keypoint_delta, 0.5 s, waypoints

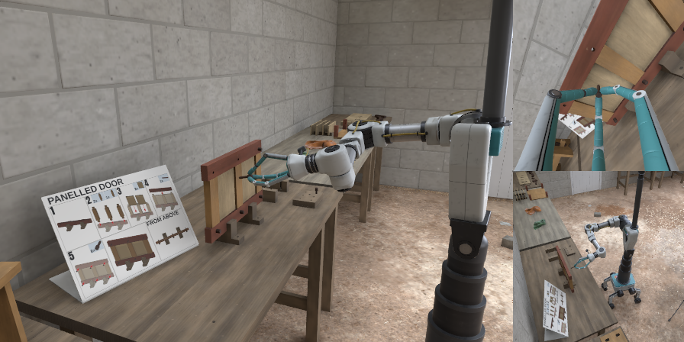R -18 376 1240, -88 29 38, 27 96 -12, 8, tips 0 -9 198, 9 5 199, -10 6 199. Base. Camera 1439, 0 28 96, 100 0 0

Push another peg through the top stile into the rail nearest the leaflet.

R449500408496429499482446504t500517493i477486489m524484488 B500500500
